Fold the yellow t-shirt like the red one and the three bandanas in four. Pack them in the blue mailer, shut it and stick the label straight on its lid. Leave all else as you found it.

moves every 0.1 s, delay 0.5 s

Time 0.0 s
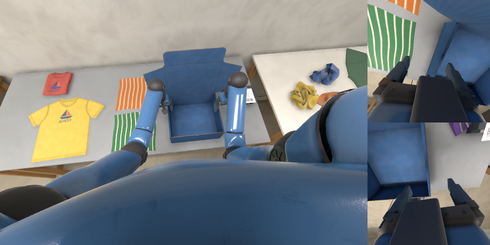C566 R558683352500600500598500520094e553649276 L470700357500600500598500520094e454641278

hold
B500502500
B500509500
B501517500
B502526500
L496500499 B502534500
B502542500
B502548500
B502553500
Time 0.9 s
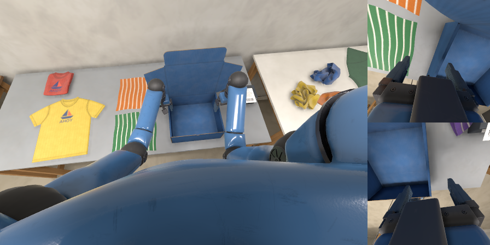C566 R557683352500600500598500520094e552649276 L469700357500600500598500520094e453641278

B502557500
B503560500
B503562500
B503564500
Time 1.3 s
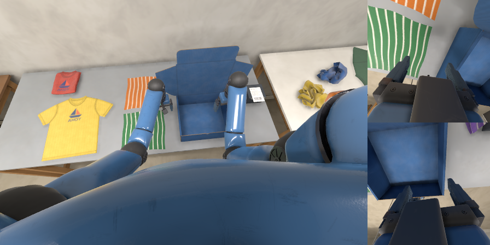C566 R558683352500600500598500520094e552649276 L470700357500600500598500520094e454641278

B503564500
B503562500
B503560500
B503557500
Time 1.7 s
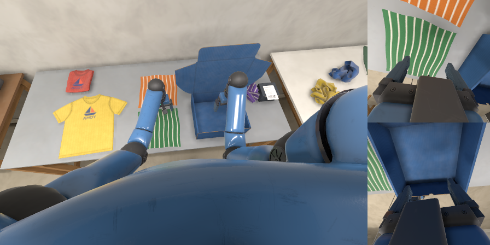C566 R558683352500600500598500520094e556649277 L470699357500600500598500520094e457641279

B503552500
B502546500
B502540500
B501533500
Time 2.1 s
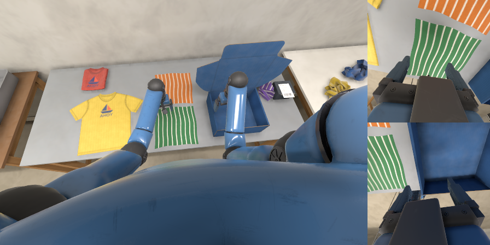C566 R558683352500600500598500520094e557649277 L470700357500600500598500520094e459641279

B501525500
B501517500
B501508500
B502505500
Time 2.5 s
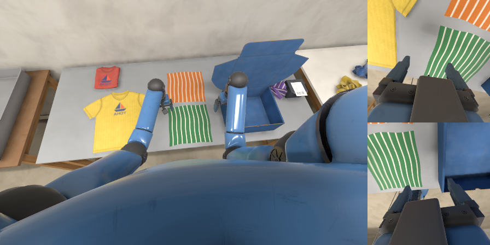C566 R558683352500600500598500520094e556649276 L471700357500600500598500520094e458641279

B506510498
B513520495
B520530493
B525539491
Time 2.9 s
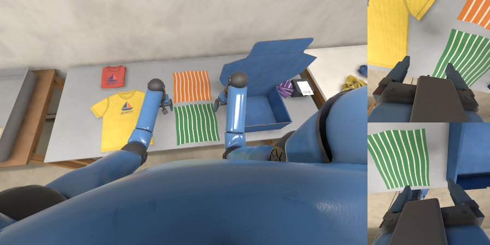C566 R558683352500600500598500520094e555649276 L471700357500600500598500520094e456641279

B529546490
B532550489
B533550488
B532549488
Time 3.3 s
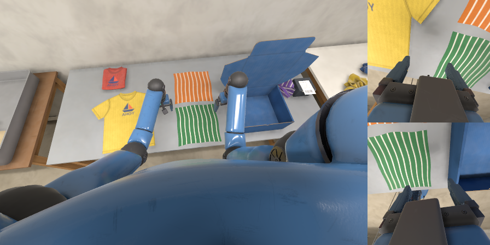C566 R556683352499600500598501520094e551649276 L468699357499600500598501520094e453641278

B530546489
B527542490
B523536491
B518528493
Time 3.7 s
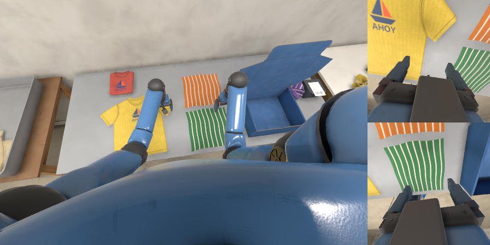C566 R558683352500600500598500520094e557649275 L471700357500600500598500520094e459641277

B512519496
B506509498
hold
hold
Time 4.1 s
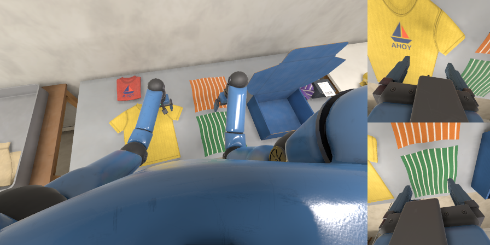C566 R558683352500600500598500520094e553649276 L470700357500600500598500520094e455641278

hold
hold
hold
R495500499500500500460 L497500502500500500460 B500500500
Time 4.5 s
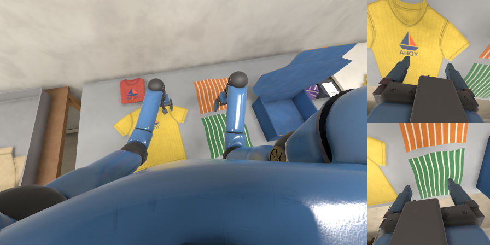C566 R559683352501600500598499520094e555649275 L471700356501600500598499520094e456640278

R494500496500500500460 L499499502500500500460
R492500491500500500460 L501498503500500500460
R489501487 L500497504
R482502483500499500460 L498496506
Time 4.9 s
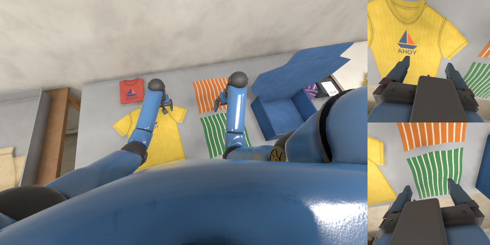C566 R557683352500600500598500520094e552649276 L470699357500600500598500520094e454641279

R476502480500499500471 L496496508500499500464
R472501478 L496496510
R470502476 L496496511
R471502475 L496495511
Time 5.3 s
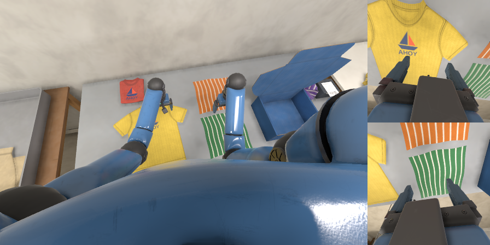C566 R556683350500600500598500520089e553650274 L470699357500600500598500520094e455640279

R472502474500499500500 L497495511500499500500
R471502474 L498495511
R471503474 L497496510
R471503475 L497495511
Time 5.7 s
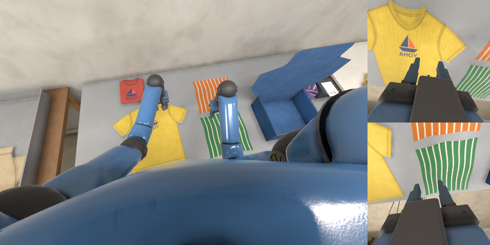C566 R544684340500600500598500521045e552651266 L469698362500600500598500521046e455638282

R470502475499499501500 L496495511500499500500
R470502475 L496495511
R470502475 L497496511
R471502475 L497495511
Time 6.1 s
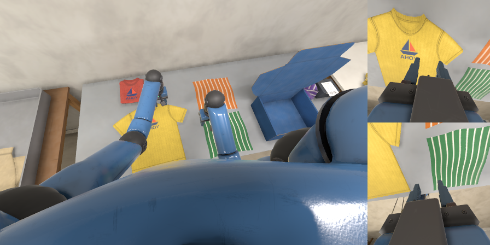C566 R533685330501600500598499522045e552651257 L467696366500600500598500522046e454635287

R471502475500499501500 L497495510500499500500
R470502475 L497495511
R470502474 L497496511
R470503475499499500500 L496495511
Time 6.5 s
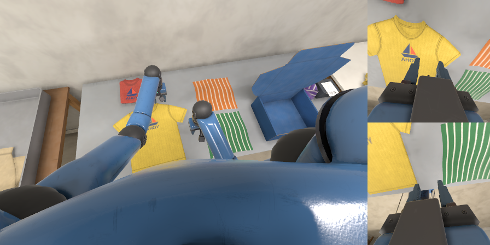C566 R518686318501600500597499523045e556651252 L466694371500600500597500523046e454632292

R470503476 L496495510500499500500
R471502477 L497496510
R474501478 L498496509
R479501482 L498497507
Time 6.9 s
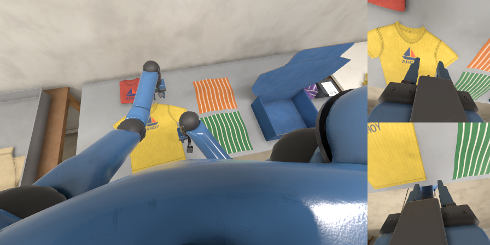C566 R505687306500600500597499524045e559650251 L464692377500600500597500524046e454628297

R484501487500499501500 L498497506501499500500
R489501491 L499498504
R493500494 L500499502
L500499501
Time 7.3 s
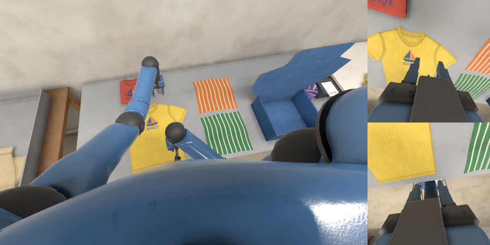C566 R493688296501600500597499525045e558651254 L463690381500600499597500525046e454623302

hold
hold
R500500500 L500500500
R500504500e499504500 L500503500e500503501
